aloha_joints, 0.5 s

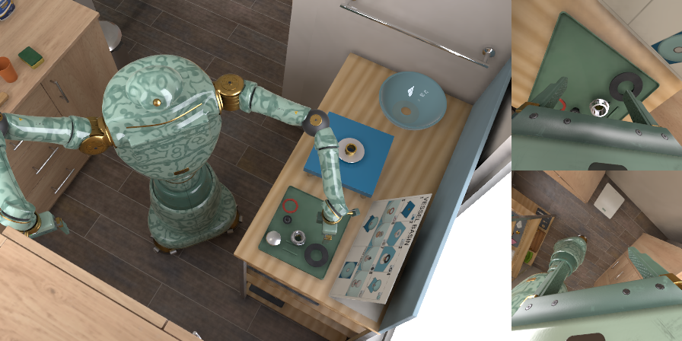R joints 15 132 -4 105 164 -103 40, 345 -453 373, 0 0 -100, 0 -100 0, 110. L joints 100 51 -112 68 -106 88 -128, 551 423 97, -1 1 -100, 89 -46 -1, 102. Torso joints 358. Base. Camera 971 -50 1808, -38 17 -91, 36 93 2
[1.746, 0.885, -1.955, 1.182, -1.857, 1.541, -2.234, 0.93, 0.253, 2.304, -0.074, 1.839, 2.857, -1.793, 0.707, 1.00, 0.358, 0.000, 0.000, 0.000]

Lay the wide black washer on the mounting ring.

[1.625, 0.572, -1.915, 0.775, -1.785, 1.531, -2.392, 0.93, 0.254, 2.304, -0.074, 1.839, 2.858, -1.793, 0.707, 1.00, 0.358, 0.000, 0.000, 0.000]
